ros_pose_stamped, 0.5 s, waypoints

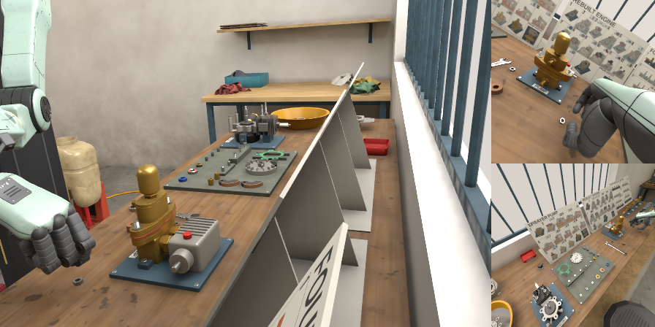R 488 -474 42, 3 13 -99, 100 -1 3, 10, tips 23 36 129, 23 77 131, 8 52 90, -13 48 80. Base. Camera 936 -872 363, -32 89 -32, 95 31 -7
pose: {position: {x: 0.4885, y: -0.4744, z: 0.0420}, orientation: {x: -0.709, y: -0.702, z: -0.058, w: 0.037}}
gripper: {position: 0.0097}
thumb: {thumb_x: 0.0225, thumb_y: 0.0358, thumb_z: 0.1286}
index: {index_x: 0.0233, index_y: 0.0769, index_z: 0.1310}
middle: {middle_x: 0.0079, middle_y: 0.0524, middle_z: 0.0896}
ring: {ring_x: -0.0132, ring_y: 0.0485, ring_z: 0.0796}
base: {forward: 0.0000, left: 0.0000, turn_left: 0.000}

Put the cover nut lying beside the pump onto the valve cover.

pose: {position: {x: 0.4991, y: -0.4632, z: -0.0016}, orientation: {x: -0.662, y: -0.746, z: -0.057, w: 0.045}}
thumb: {thumb_x: 0.0225, thumb_y: 0.0357, thumb_z: 0.1286}
index: {index_x: 0.0227, index_y: 0.0766, index_z: 0.1305}
middle: {middle_x: 0.0078, middle_y: 0.0523, middle_z: 0.0896}
ring: {ring_x: -0.0132, ring_y: 0.0483, ring_z: 0.0804}
